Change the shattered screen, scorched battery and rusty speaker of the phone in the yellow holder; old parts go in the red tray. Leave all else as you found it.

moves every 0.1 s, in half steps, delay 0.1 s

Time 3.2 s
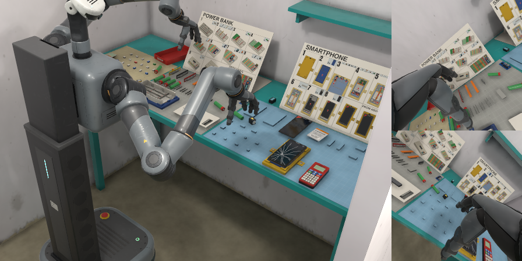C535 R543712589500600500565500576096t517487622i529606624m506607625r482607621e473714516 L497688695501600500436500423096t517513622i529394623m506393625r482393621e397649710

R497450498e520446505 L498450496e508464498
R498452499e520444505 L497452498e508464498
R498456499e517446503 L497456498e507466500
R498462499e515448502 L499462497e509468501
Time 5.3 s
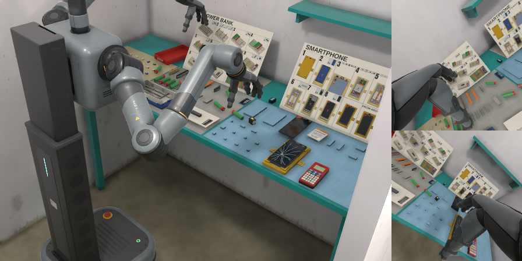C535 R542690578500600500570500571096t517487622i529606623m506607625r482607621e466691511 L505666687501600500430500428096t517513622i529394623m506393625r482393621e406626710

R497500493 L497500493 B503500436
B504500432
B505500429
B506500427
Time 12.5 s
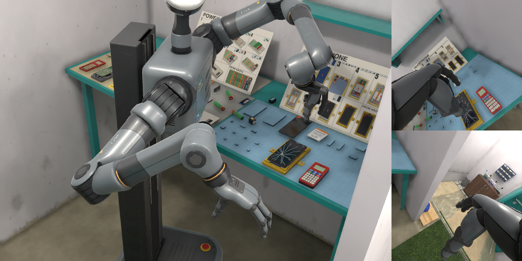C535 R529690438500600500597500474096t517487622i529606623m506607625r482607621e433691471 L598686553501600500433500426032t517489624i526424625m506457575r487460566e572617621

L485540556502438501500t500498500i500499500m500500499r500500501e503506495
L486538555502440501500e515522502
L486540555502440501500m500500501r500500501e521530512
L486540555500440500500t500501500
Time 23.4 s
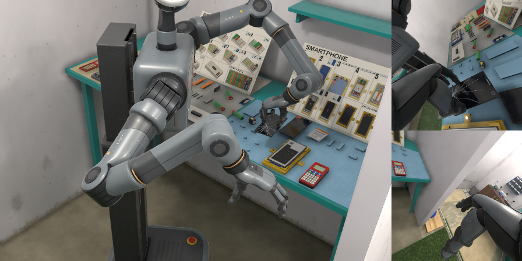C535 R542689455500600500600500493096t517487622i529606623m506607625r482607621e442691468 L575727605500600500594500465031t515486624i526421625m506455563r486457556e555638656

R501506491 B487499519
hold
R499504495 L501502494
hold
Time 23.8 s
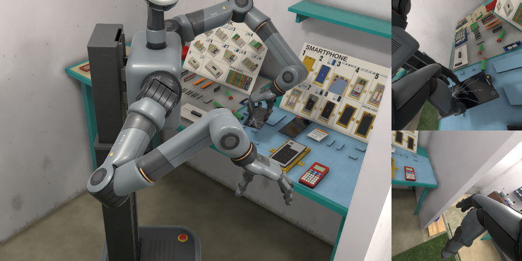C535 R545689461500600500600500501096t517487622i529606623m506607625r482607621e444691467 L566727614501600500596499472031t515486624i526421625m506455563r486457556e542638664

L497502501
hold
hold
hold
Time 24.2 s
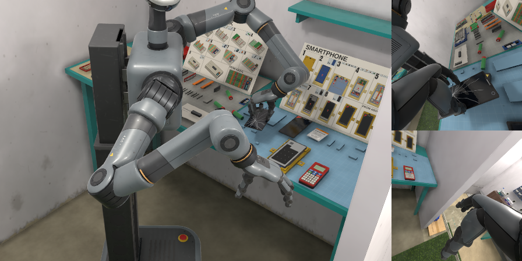C535 R545690460500600500600500501096t517487622i529606623m506607625r482607621e444691467 L567727613500600500596500472031t515486624i526421625m506455563r486457556e543639663

hold
L488500521500502500500
L474500547501504498500
L463500578499506497500
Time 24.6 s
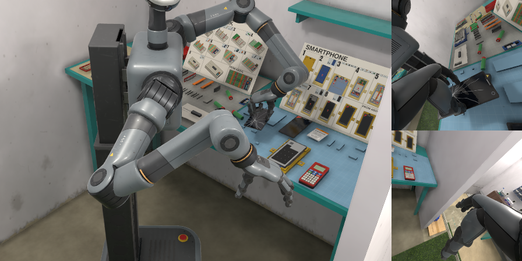C535 R545690460500600500600500501096t517487622i529606623m506607625r482607621e444691467 L567727614500600500596500471031t515486624i526421625m506455563r486457556e542638664

L455502599499508497500
L450502607502508497500
L449500612502510497500e441484567
R495502497 L450498615501510498500e433486565
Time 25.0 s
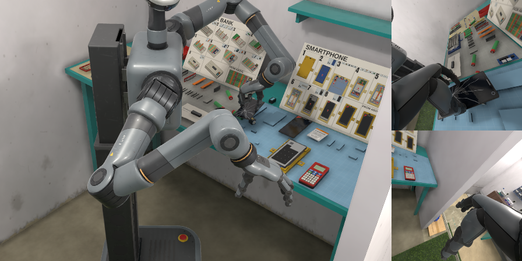C535 R545690461500600500600500501096t517487622i529606623m506607625r482607621e444691467 L558728634503600500594497466031t515486624i526421625m506455563r486457556e532635680

L448498614501510498500e426504570
L450498615502510497500e417516569
L451498620502508497500
L451498620501508498500
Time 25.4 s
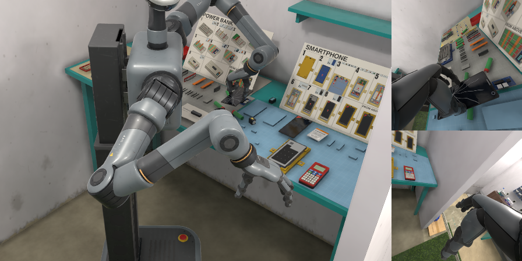C535 R545690460500600500600500501096t517487622i529606623m506607625r482607621e444691467 L548727658506600499591494459031t515486624i526421625m506455563r486457556e512634697

L453496617503508499500
L451494617504508498500
L449494616504508498500
L441496614502510497500
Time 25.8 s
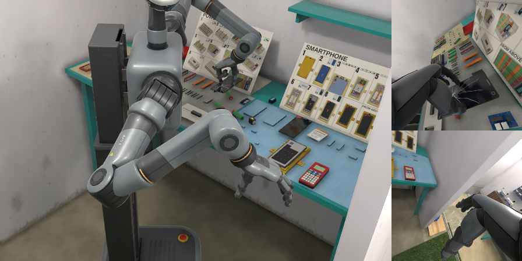C535 R545690461500600500600500501096t517487622i529606623m506607625r482607621e444691467 L538726684508600499588492454031t515486624i526421625m506455563r486457556e485638707

L436498611502510497500e406516497
L428498608504508498500
L422498603504508498500
L416498597502508497500e422494470
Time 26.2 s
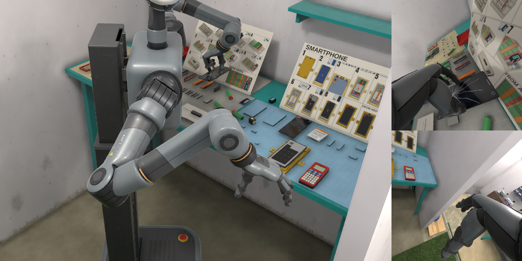C535 R545690461500600500600500501096t517487622i529606623m506607625r482607621e444691467 L524726707511599499585490448031t515486624i526421625m506455563r486457556e458643706

L410500593501508498500e437470465
L405500588501510498500e456448460
L409500583502508497500e474438461
L425500567502506497500e496446472
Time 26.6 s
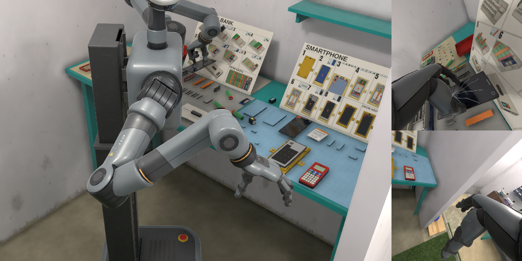C535 R545690461500600500600500501096t517487622i529606623m506607625r482607621e444691467 L506726727513599498581489442031t515486624i526421625m506455563r486457556e439638696

L445500549501506498500e519446484
L456502539501504498500e546434490
L455502536501502498500e567422489
L451504543499504497500e581430490
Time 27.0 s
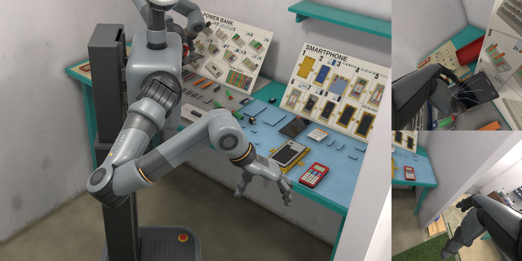C535 R544689461500600500600500501096t517487622i529606623m506607625r482607621e444691467 L493726740514599499578488439031t515486624i526421625m506455563r486457556e440624689

L442504554501506498500e562458498
L436504564502508497500e528492508
L429508576502508497500e503518518
L423514587502508497500
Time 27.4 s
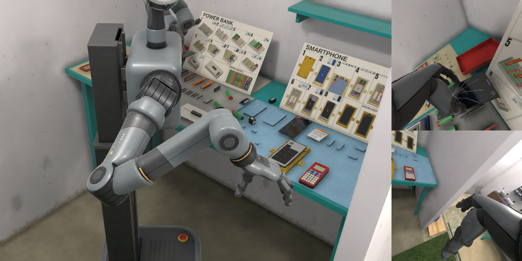C535 R545690461500600500600500501096t517487622i529606623m506607625r482607621e445691467 L482727752516599498575486435031t515486624i526421625m506455563r486457556e450614686

L427518591500508496500
L434520587500508496500
L450518568501506498500
L465512547503504499500
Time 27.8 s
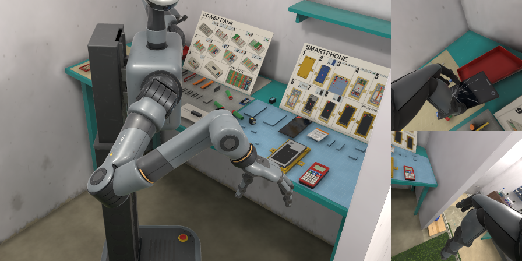C535 R545690461500600500600500501096t517487622i529606623m506607625r482607621e445691467 L467730771519598497570485431031t515486624i526421625m506455563r486457556e448621691

L482504522503502499500
hold
hold
hold
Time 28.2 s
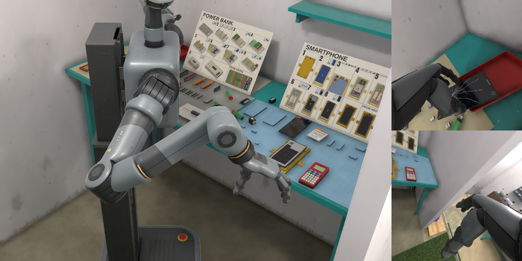C535 R543688463501600500600499501096t517487622i529606623m506607625r482607621e445691466 L461733779519598497569484429031t515486624i526421625m506455563r486457556e448623693

hold
hold
hold
hold
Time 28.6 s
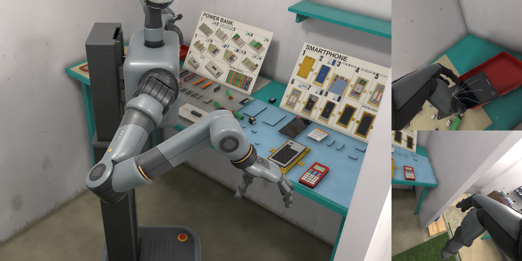C535 R545690460500600501600500501096t517487622i529606623m506607625r482607621e446691466 L463731777518598498569486429031t515486624i526421625m506455563r486457556e448622692

R494496506 L492506502
hold
L497504501
L510506515
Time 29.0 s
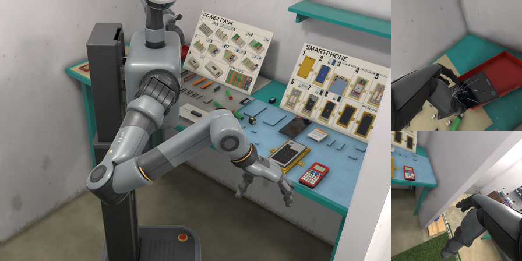C535 R545689461500600500600500501096t517487622i529606623m506607625r482607621e445691466 L462732778519598497569485429031t515486624i526421625m506455563r486457556e448623693

L525508532499498502500
R502506492 L545510550
L556512562501496503500
L553524560500496504500
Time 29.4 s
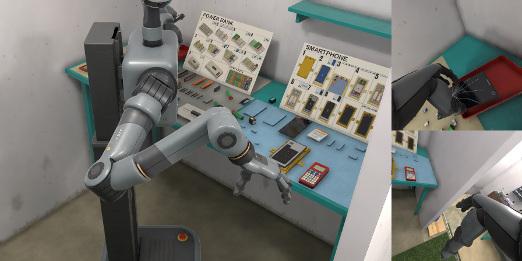C535 R544689462501600500600499501096t517487622i529606623m506607625r482607621e446691466 L466734786518598497570484430031t515486624i526421625m506455563r486457556e453627698

L544538552500496504500
L526544527
L508542502
L497526489
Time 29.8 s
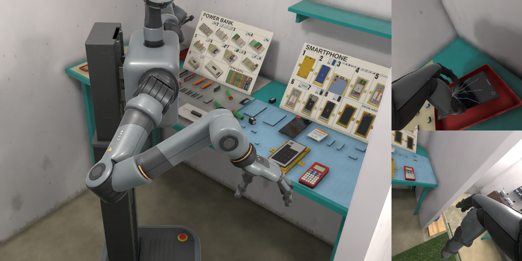C535 R545690461500600500600500501096t517487622i529606623m506607625r482607621e446691466 L476742799516599496572486432031t515486624i526421625m506455563r486457556e466640707

L499510483
hold
L500500484
hold
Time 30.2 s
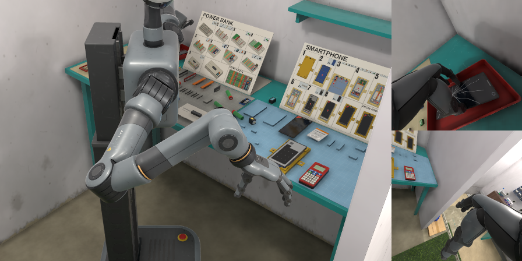C535 R544690461500600500600500501096t517487622i529606623m506607625r482607621e446691466 L475746799516599497571486431031t515486624i526421625m506455563r486457556e469642708

hold
hold
hold
L501494482t503477496i498523495m500500501r500500501
Lt503488498i499512498m500501505r500501505
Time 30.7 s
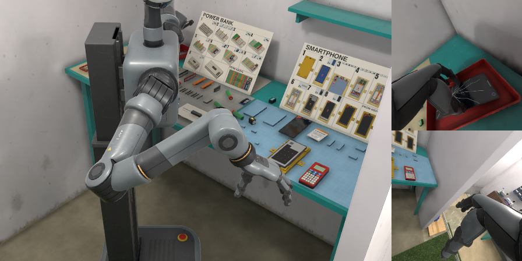C535 R544690461500600500600500501096t517487622i529606623m506607625r482607621e446691466 L475746799516599497572486432031t515486624i526421625m506455563r486457556e469642708

Lt502501500i500499500m500503508r500502508
L499496483t502505500i500495500m500500507r500500507
Lt502506500m500499506r500501505
Lt501505500m500499504r500501503
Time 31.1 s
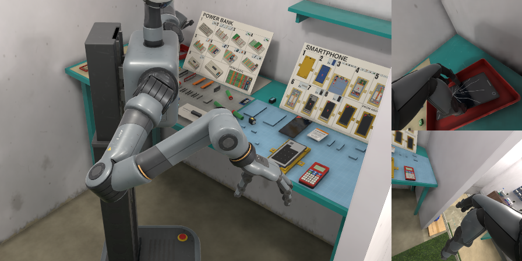C535 R544690461500600500600500501096t517487622i529606623m506607625r482607621e446691466 L475746799516599497572486432032t516487624i527420625m506457570r487459563e469642708

L500494484t500502500i500497500m500500503r500501502
hold
L500494484
L500490484
L500484484
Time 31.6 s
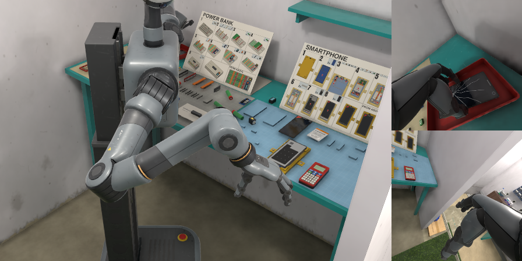C535 R544690461500600500600500501096t517487622i529606623m506607625r482607621e446691466 L475746799516599497571486431039t517492624i527416625m506456575r487460567e469642708

L500478484i500501500
L500470484i500501500
L500462484
L500466484
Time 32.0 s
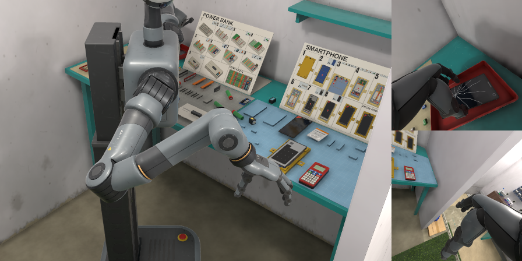C535 R544690461500600500600500501096t517487622i529606623m506607625r482607621e446691466 L475742799516599497571487431039t517492624i527416625m506456575r487460567e466640707

hold
hold
hold
L499498486
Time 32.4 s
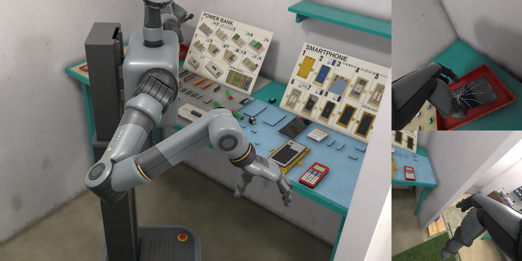C535 R544690461500600500600500501096t517487622i529606623m506607625r482607621e446691466 L475738799516599497571487431039t517492624i527416625m506456575r487460567e464638706

hold
hold
L500474481498498499500t500496500i500504500
L501454475
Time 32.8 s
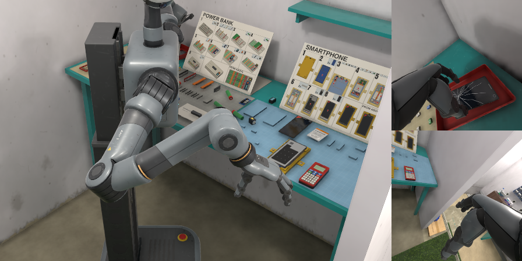C535 R544690461500600500600500501096t517487622i529606623m506607625r482607621e446691466 L475738799516599497571486431039t517492624i527416625m506456575r487460567e464638706

L497452440499496502500t500501500i500501500e483472485
L497462403499494502500t500493500i499508499m500500499r500500499
L498478378499492502500t499500500i500501500m500501500r500500501
L503492367499492502500t500495500i499505500m500500499r500500499
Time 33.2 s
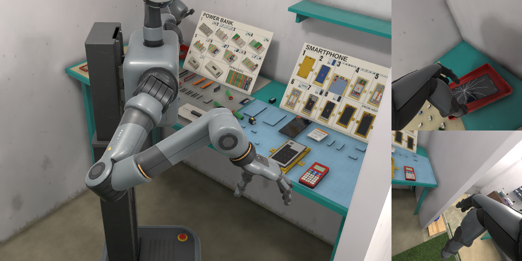C535 R544689461500600500600500501096t517487622i529606623m506607625r482607621e446691466 L475728789515599498573487433034t517489624i526421625m506456575r487460566e456628700

L509502363499490502500t500502500i500496500m500500501r500500501
L520504370496490502500
L540502379496488502500t500502500e504490493
L564502394498488503500i500499500e513506510
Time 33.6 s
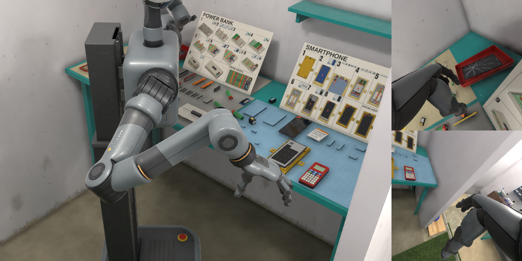C535 R544690461500600500600500501096t517487622i529606623m506607625r482607621e446691466 L478727762514599499577489437032t517487624i527421625m506456575r487460567e452616689

L589502413498488503500
L606504428498488503500
L614504431498488503500
R501502498 L610502426498488503500
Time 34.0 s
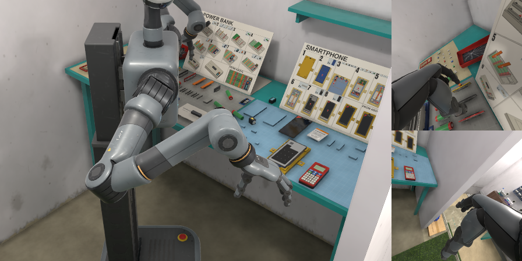C535 R544690461500600500600500501096t517487622i529606623m506607625r482607621e446691466 L496727743512599500582491444033t517488624i527420625m506456575r487460567e456616690

L602502419499490502500
L595500412499492502500
L588500404499492502500
L581502399499490502500
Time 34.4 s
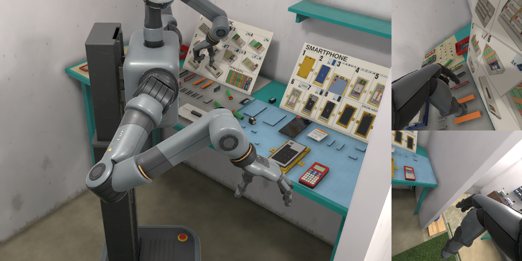C535 R545690461500600500600500501096t517487622i529606623m506607625r482607621e446691466 L521727724509600501587492452033t517488624i527420625m506456575r487460567e468628702

L573502394499492502500
L564502389499492502500
L553502385499492502500
L540502382499490502500e574568512
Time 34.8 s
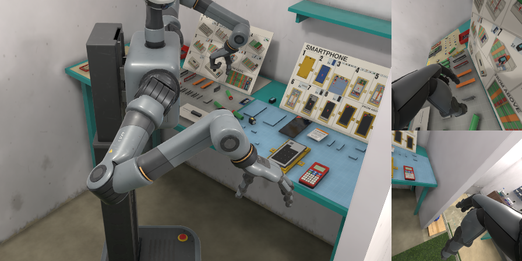C535 R545690460500600500600500501096t517487622i529606623m506607625r482607621e445691466 L535727704507600501590494457033t517488624i527420625m506456575r487460567e478640708

L529500382499490502500
L521500382499490502500
R488494512 L512502386499490502500
Re512488488 L514502383497490501500e599562471
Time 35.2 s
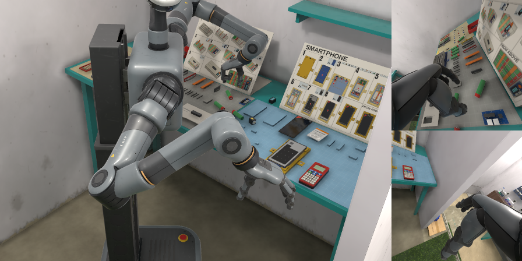C535 R546690459500600500600500501096t517487622i529606623m506607625r482607621e444691467 L545727677505600502593496464033t517488624i527420625m506456575r487460567e493653709

R497502498 L525500377497490501500e610540456
R498506492 L535498372498490503500e618516443
L547500372498488503500e619508426
L555500381499488502500e610508417
